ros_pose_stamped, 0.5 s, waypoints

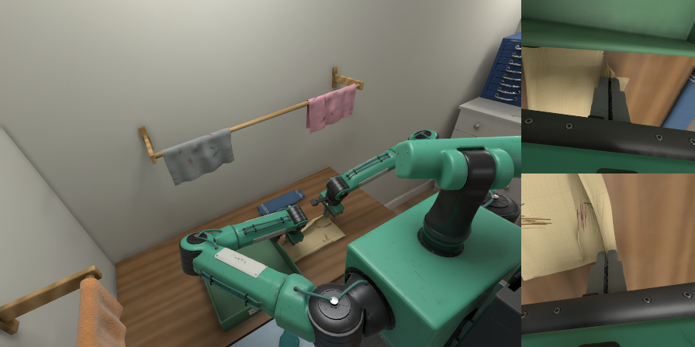R 551 -122 835, 29 1 -96, 96 1 29, 2. L 536 95 829, 36 0 -93, 93 0 36, 2. Base. Camera -105 431 1730, 74 -30 -60, -46 -88 -13
right_pose: {position: {x: 0.5512, y: -0.1216, z: 0.8352}, orientation: {x: 0.696, y: 0.703, z: 0.110, w: 0.101}}
right_gripper: {position: 0.0021}
left_pose: {position: {x: 0.5360, y: 0.0946, z: 0.8286}, orientation: {x: 0.697, y: 0.693, z: 0.130, w: 0.131}}
left_gripper: {position: 0.0017}
base: {forward: 0.0000, left: 0.0000, turn_left: 0.000}

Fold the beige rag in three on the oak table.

right_pose: {position: {x: 0.5239, y: -0.1217, z: 0.8358}, orientation: {x: 0.682, y: 0.691, z: 0.172, w: 0.167}}
right_gripper: {position: 0.0030}
left_pose: {position: {x: 0.5110, y: 0.0942, z: 0.8233}, orientation: {x: 0.680, y: 0.676, z: 0.200, w: 0.202}}
left_gripper: {position: 0.0028}
